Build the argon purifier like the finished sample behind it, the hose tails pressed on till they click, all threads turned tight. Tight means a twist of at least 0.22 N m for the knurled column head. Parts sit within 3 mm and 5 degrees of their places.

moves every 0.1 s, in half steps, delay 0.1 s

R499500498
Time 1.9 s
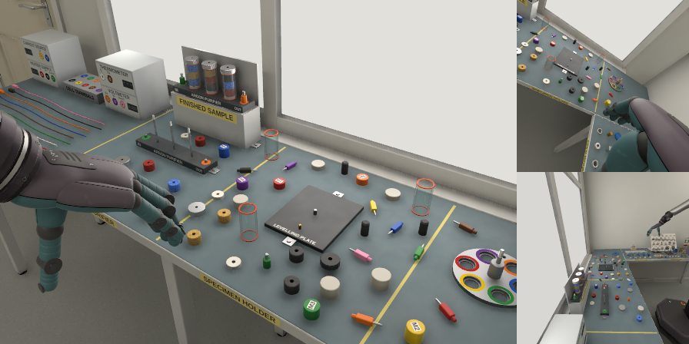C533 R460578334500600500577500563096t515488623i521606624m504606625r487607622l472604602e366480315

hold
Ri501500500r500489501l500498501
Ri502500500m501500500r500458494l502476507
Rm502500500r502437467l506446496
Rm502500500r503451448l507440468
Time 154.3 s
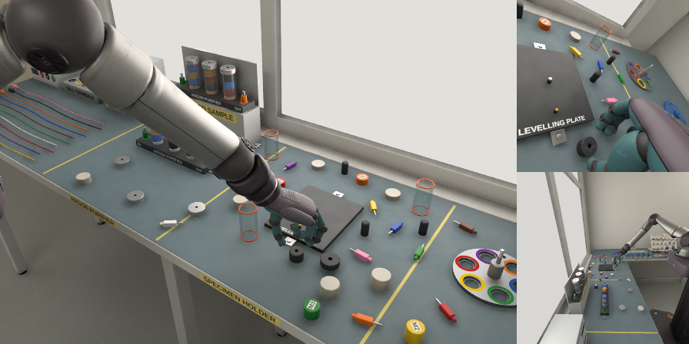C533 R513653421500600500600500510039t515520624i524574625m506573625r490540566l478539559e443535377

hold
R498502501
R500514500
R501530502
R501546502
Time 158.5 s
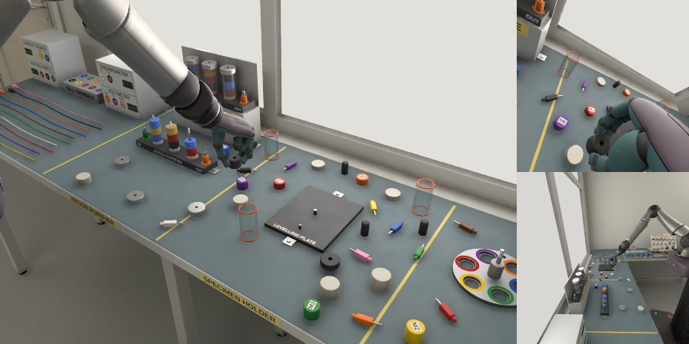C533 R479634473500600500582500557023t515527624i523564625m507564625r490543556l478542550e437518397

R417472619502464499500
R417470619503464501500e486490570
R417472619501464502500e486494570
R417472619500466500500e487498571
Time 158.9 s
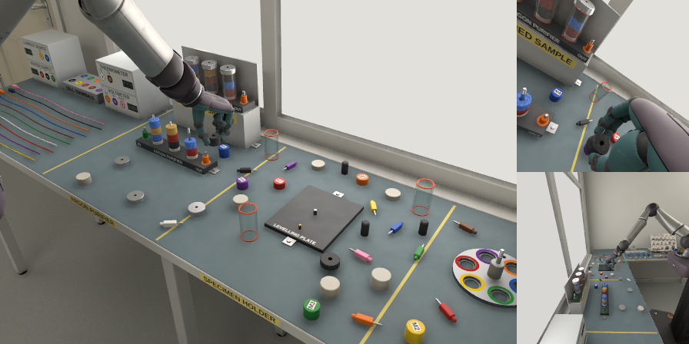C533 R466630492500600500569500572023t515527624i523564625m507564625r490543556l478542550e435516408

R417472619500466500500e487500571
R419482614502466499500e492512568
R426502605500468500500e501528568
R440524581500474500500
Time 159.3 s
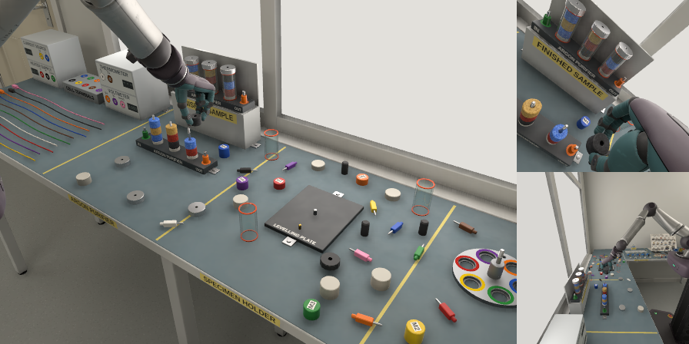C533 R453627511500600500555500584023t515527624i523564625m507564625r490543556l478542550e434517419

R462540551
R481540524
R493526508503498501500i500495499m499491496
hold
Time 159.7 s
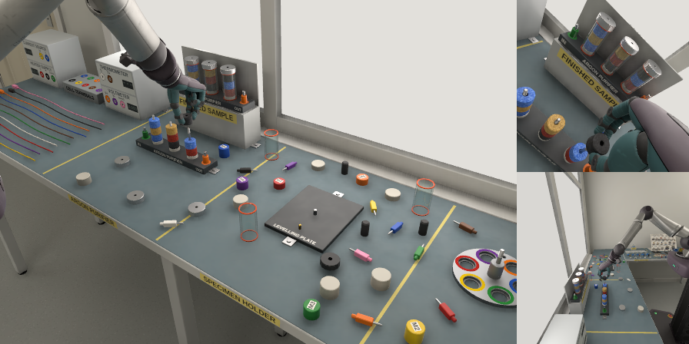C533 R449633518500600499549500587023t515527624i524564625m507564625r490543556l478542550e435523426

R499502498
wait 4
R500498496
hold
R502498495
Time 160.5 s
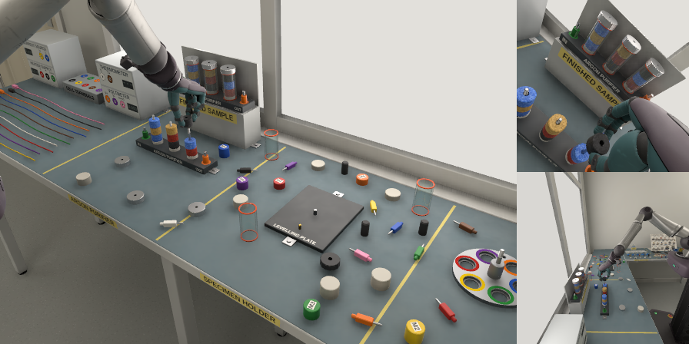C533 R449634518500600500549500587022t515527624i524564625m506564625r490543556l478542550e436523425

hold
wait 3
R499500498
R501504497
R501508497
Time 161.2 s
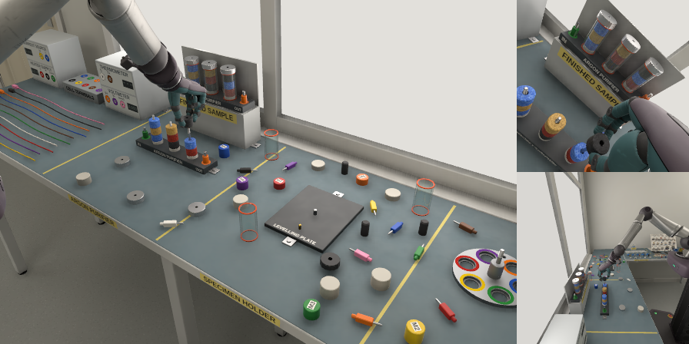C533 R449634517500600500549500587022t515527624i524564625m506564625r490543556l478542550e436523425

R501512497
R501514497
R499514498
R499514498
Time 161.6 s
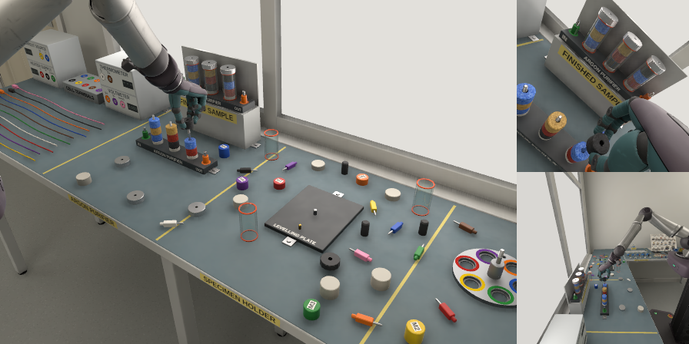C533 R449636517500600500549500587022t515527624i524564625m506564625r490543556l478542550e437525426

R499512498
R499510498
hold
hold
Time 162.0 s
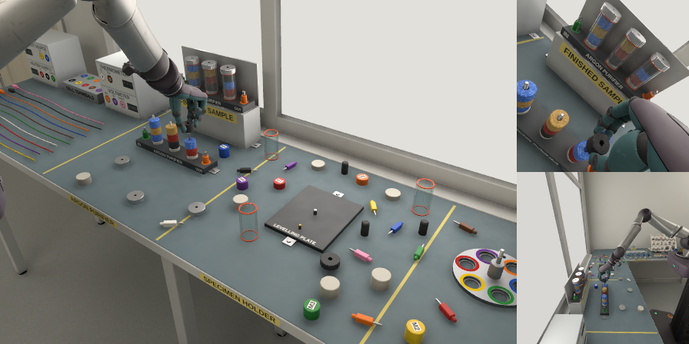C533 R449638517500600500549500587022t515527624i524564625m506564625r490543556l478542550e437526426

hold
hold
R499512498
R499526498
R499536498
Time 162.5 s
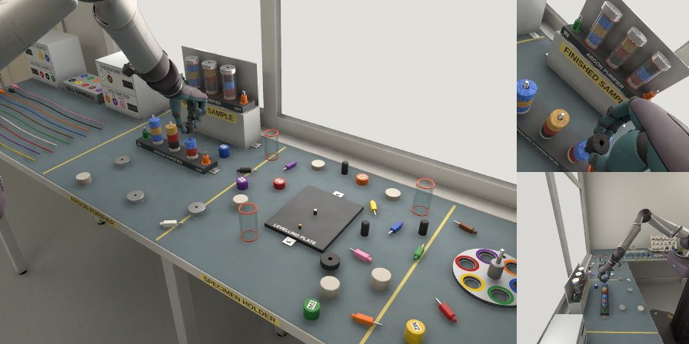C533 R449639518500600500549500587022t515527624i524564625m506564625r490543556l478542550e438528427

R501536497t500510498i499496499m500494497
R498526497t500503499i500499499m500498499
R498516497t500499500i500501500m500501500
Rt500497500i500503500m500503500
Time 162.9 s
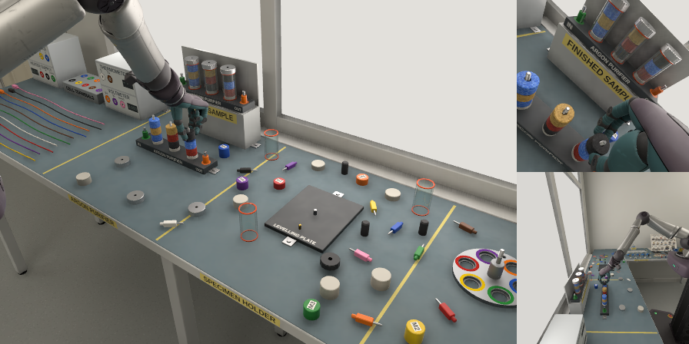C533 R449644518500600500549500587023t515526624i524564625m506564625r490543556l478542550e440531427

Rt500496500i500505500m500505500
Rt500493500i500508500m500509500r500498504l500498503
Rt500497500i500506500m500507500r500499504l500499503
Rr500498507l501498506
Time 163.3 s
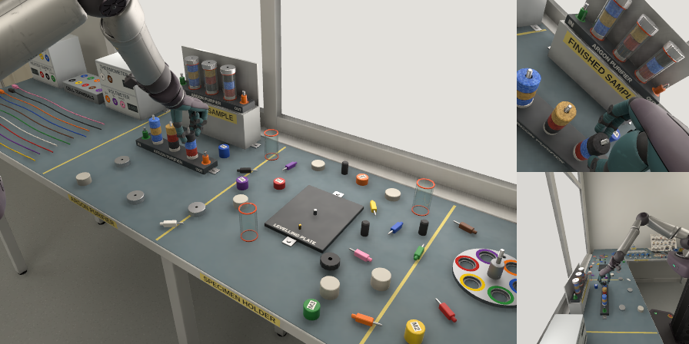C533 R449645517500600500549500587034t515521624i524570625m506570625r490542557l478541551e440532427

Rl501499503
R499488498t500496500i499505500m500504500r500500503l500500502
R501470497r500500502l500500502e491478496
R506444485499502498500r500500502l501499503e481454486
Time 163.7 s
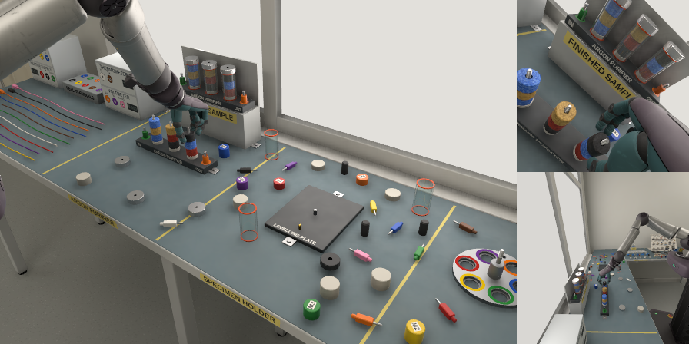C533 R449644517500600500549500587043t515518624i524576625m506576625r490541564l478540556e439531427

R514420467499508498500e473430467
R530418438500516500500r500500501l500500502
R547438408500526500500
R558466383500534500500
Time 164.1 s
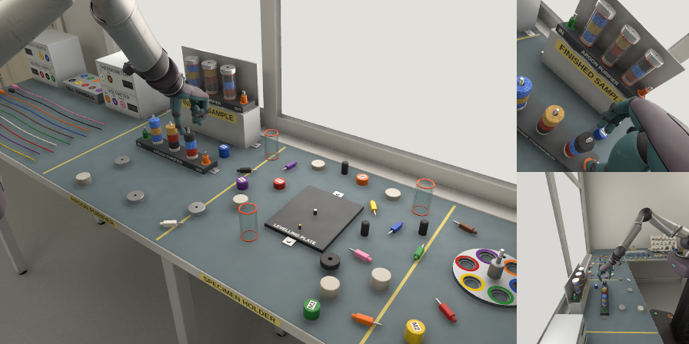C533 R452633512500600500553500585047t515516624i523578625m506578625r490540566l479539559e436520420

R567486369500540500500e497470417
R569496365500540500500e502480412
R570498363500540500500e500486413
R568500364500540500500e497486417
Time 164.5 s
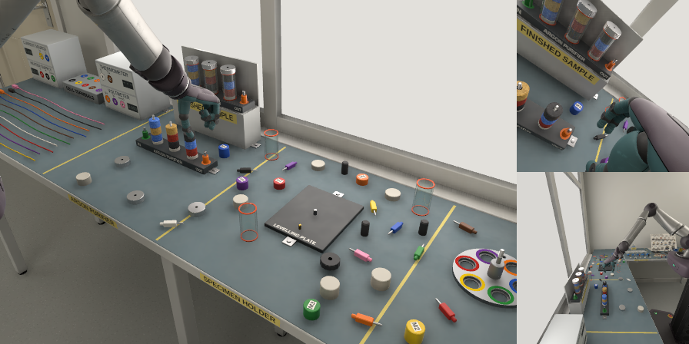C533 R463630492500600500569500572047t515516624i523578625m506578625r490540566l478539560e435516407

R568500364500540500500e493486422
R568500364498540501500e490488425
R568500364498540501500
R568500364500540500500
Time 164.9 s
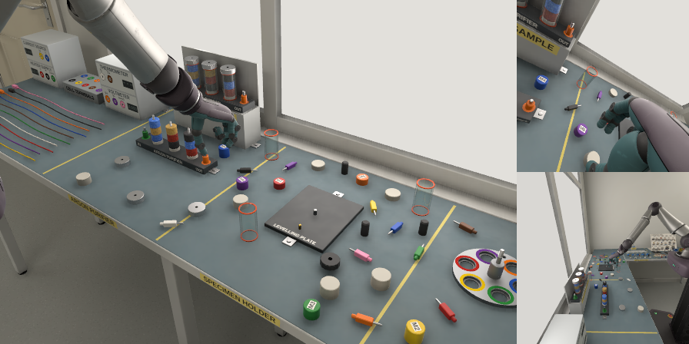C533 R474631471500600500583500555047t515516624i523578625m506578625r490540566l478539560e434514394

R568500364500540500500
R567508369500538500500e493502442
R563526378500536500500e504520445
R549544402500530500500e520540450
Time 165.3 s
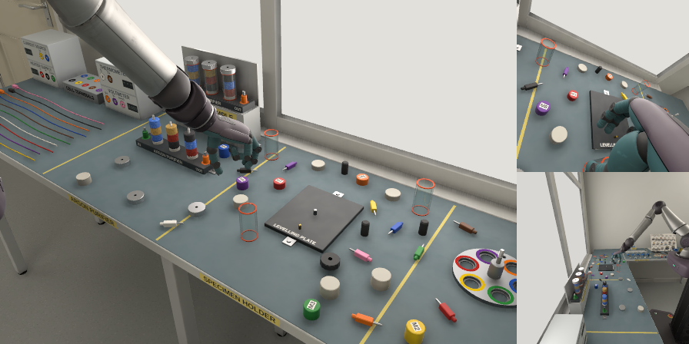C533 R485631450500600500593500536047t515516624i523578625m506578625r490540566l479539560e432513385

R530558435e530552463
R515552469e529548477
R505536488
hold
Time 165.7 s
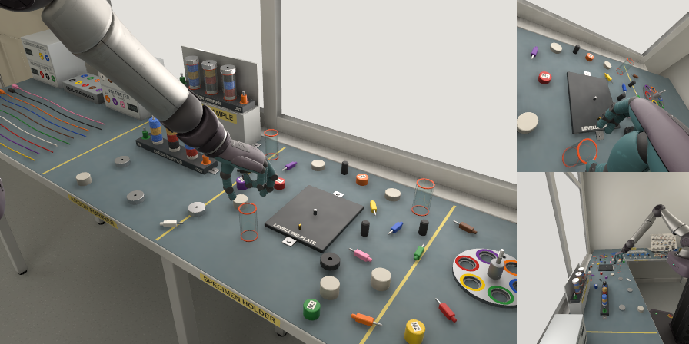C533 R490639440500600500597500526047t515516624i523578625m506578625r490540566l478539560e436521380

hold
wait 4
R497498502
hold
R497498502
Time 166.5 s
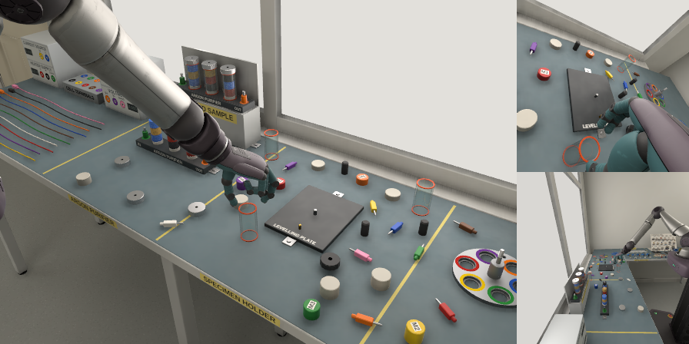C533 R490641440500600500597500526047t515516624i523578625m506578625r490540566l478539560e437521380

hold
hold
R495512498
R492526498
R492544498
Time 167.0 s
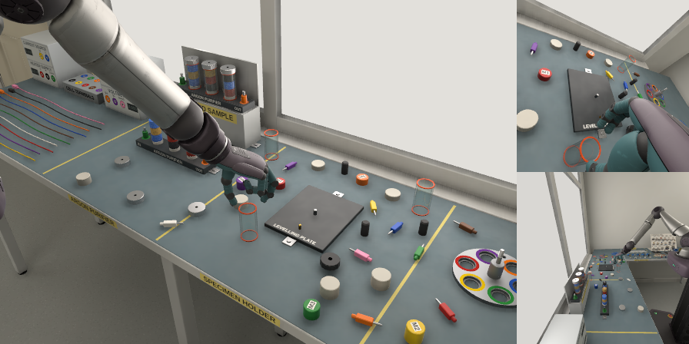C533 R490642440500600500597500526047t515516624i523578625m506578625r490540566l479539560e438523379

R495554498
R497556499e528558489
R497550499t500505500i500496500m500495500e524554489
R500534500
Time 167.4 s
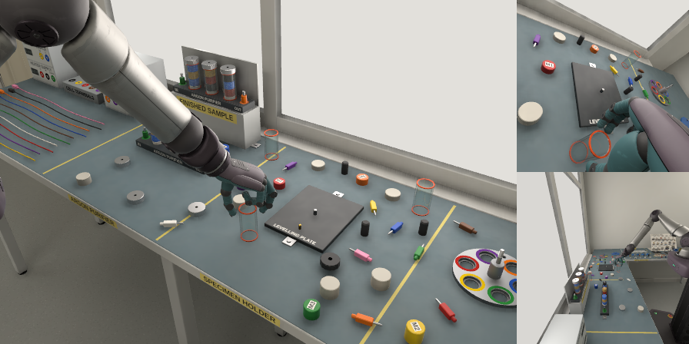C533 R489650440500600500597500526047t515516624i523578625m506577625r490540566l479539560e442531378

R499520498t500505500i500496500m500495500
Rt500504500i500496500m500495500
R497502499t500504500i500496500m500495500
Rt500501500i500496500m500495500
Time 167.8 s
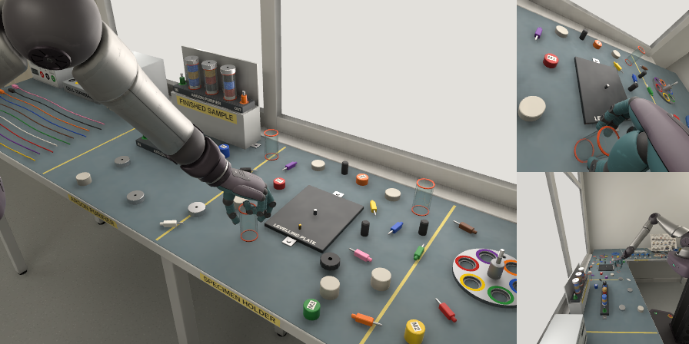C533 R489653440500600500596500526035t515522624i523572625m506571625r490540566l478539560e443534377

Rt500499500i500496500m500501500
Ri500496500
Rt500502499i500501500m500499499
Rt501508499i500499500m500496499r500500499l500500499
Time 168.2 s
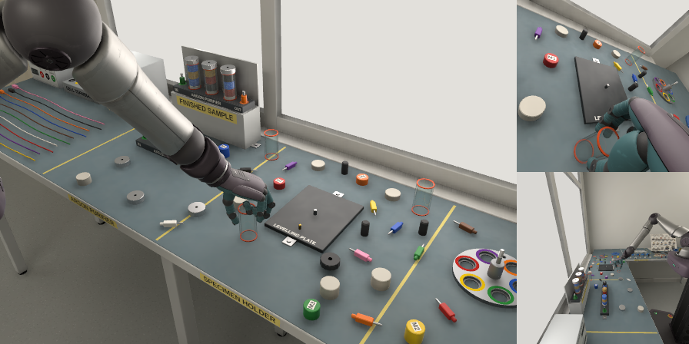C533 R489653440500600500597500526035t515520625i523569625m506571625r490540566l478539560e443534377

Rt501509499m500495499r500500497l501500497
R498488501t500506499
R497470502t500506499i500497499r500500497l501500497
R489446513500498500500t500507499i500496499m500495499r500500497
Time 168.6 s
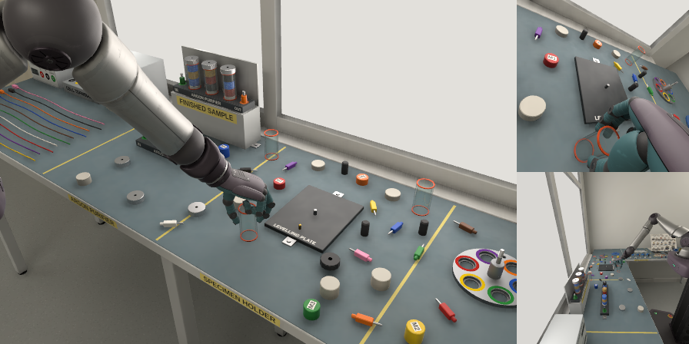C533 R489653440500600500597500526033t515522624i524570626m506569625r490540563l479539557e442532377

R475422532499494498500t500508499l500500498e471432525
R456416561500488500500r500500497l500501498e470428540
R438428590500484500500l500501498e477442549
R424446606500480500500i499497499r500501497l500501498e486458561
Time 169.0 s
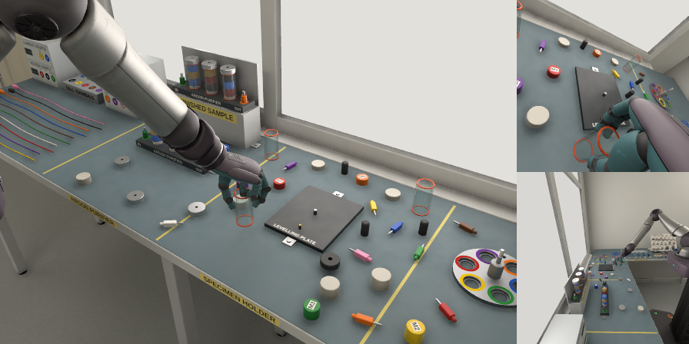C533 R485642446500600500596500529032t515522624i524569625m506569625r490540560l479540554e438522382

R416460617500478500500t500509498l500501498e494472567
R415466618500476500500l500501498e496480571
R414468621500476500500m500495498r499501498e497484573
R416468620500476500500i500496499l500501499e495486574
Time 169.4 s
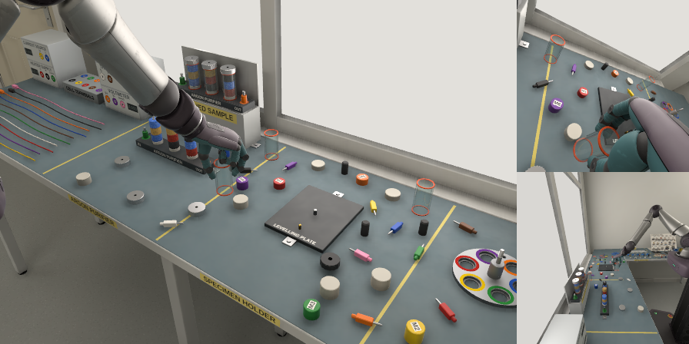C533 R473635464500600500591500541032t515523624i523570625m506569625r490541557l478541552e437518393

R414468621500476500500m500494498r500501499e493488577
R416468620500478500500t501510498r500501499e493492577
R414468621500478500500e491494578
R416468620500478500500e489498579
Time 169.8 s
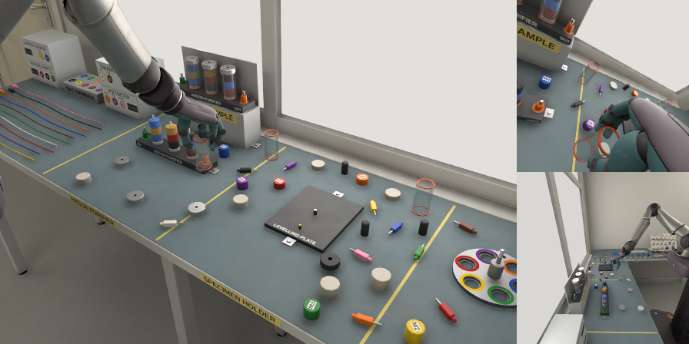C533 R460631483500600500586500552032t515522624i524569625m506569625r490542556l478542551e436516405

R414466621500476500500e486500578
R416466620500476500500e486502578
R415466618501476502500t500511498i499496499e485506577
R415468618501478502500e485510579
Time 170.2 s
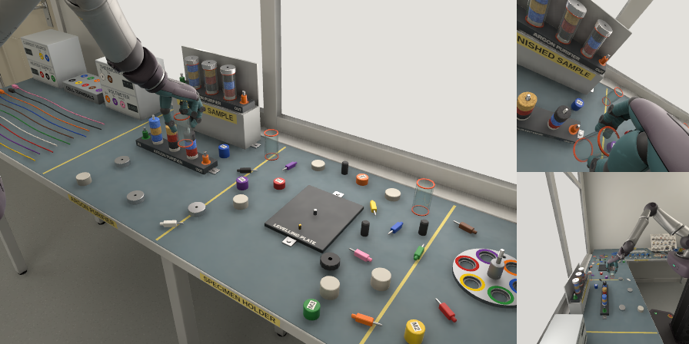C533 R447626502500600500578500562032t515523624i524569625m506569625r490543556l478542551e434516418

R415468618501478502500e483514580
R414468621502478499500e481518581
R414468621502476499500e479522582
R419482614502478499500e481532581
